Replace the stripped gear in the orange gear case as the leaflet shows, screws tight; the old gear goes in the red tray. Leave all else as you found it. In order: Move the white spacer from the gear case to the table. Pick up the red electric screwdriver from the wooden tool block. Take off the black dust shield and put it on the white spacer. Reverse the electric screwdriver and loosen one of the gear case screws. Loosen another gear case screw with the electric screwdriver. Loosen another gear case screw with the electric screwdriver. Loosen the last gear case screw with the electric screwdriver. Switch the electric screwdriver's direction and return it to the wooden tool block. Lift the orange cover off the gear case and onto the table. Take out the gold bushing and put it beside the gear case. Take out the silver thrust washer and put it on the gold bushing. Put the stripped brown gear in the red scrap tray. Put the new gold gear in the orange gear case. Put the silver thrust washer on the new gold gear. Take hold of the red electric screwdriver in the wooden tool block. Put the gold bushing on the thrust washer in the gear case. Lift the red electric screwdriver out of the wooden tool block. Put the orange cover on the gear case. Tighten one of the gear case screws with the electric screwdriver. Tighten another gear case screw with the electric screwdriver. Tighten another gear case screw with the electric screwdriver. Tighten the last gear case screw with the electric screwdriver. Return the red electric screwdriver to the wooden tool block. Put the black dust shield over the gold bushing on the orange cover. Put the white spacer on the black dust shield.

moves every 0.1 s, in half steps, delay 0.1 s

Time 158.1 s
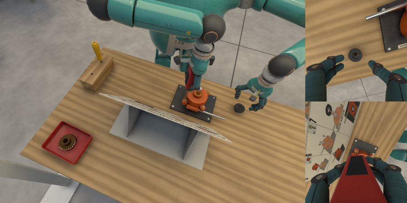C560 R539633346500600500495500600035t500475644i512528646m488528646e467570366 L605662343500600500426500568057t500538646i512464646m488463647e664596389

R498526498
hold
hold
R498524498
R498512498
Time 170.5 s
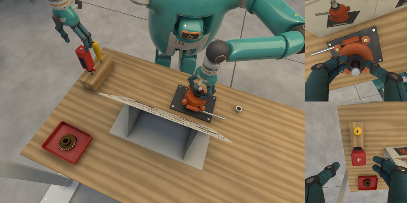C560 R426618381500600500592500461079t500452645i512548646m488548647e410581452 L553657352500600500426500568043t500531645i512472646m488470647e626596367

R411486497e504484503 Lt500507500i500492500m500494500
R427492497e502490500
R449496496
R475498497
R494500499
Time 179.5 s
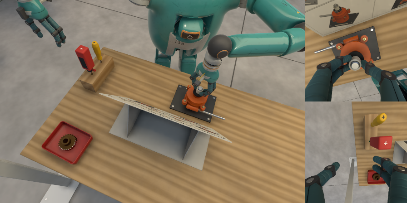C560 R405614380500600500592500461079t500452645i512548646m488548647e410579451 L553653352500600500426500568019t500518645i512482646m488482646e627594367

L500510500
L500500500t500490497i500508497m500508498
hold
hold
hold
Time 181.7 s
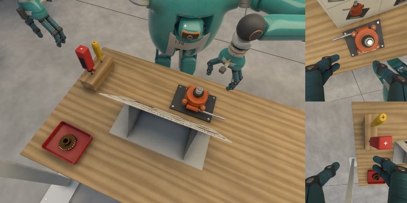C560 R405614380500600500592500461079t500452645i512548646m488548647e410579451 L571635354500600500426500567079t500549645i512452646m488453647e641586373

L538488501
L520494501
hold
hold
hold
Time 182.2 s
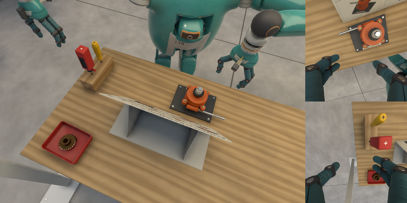C560 R405614380500600500592500461079t500452645i512548646m488548647e410579451 L578633354500600500426500567080t500549645i512452646m488453647e649585378

hold
hold
hold
hold
hold
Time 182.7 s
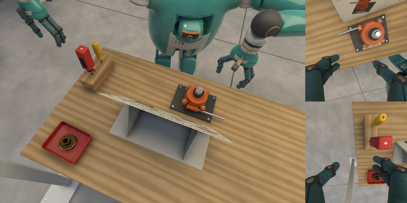C560 R405614380500600500592500461079t500452645i512548646m488548647e410579451 L578633354500600500426500567080t500549645i512452646m488453647e649585378

hold
hold
hold
hold
hold
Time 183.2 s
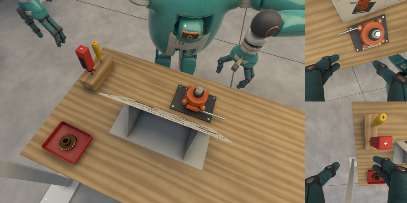C560 R405614380500600500592500461079t500452645i512548646m488548647e410579451 L578633354500600500426500567080t500549645i512452646m488453647e649585378

done
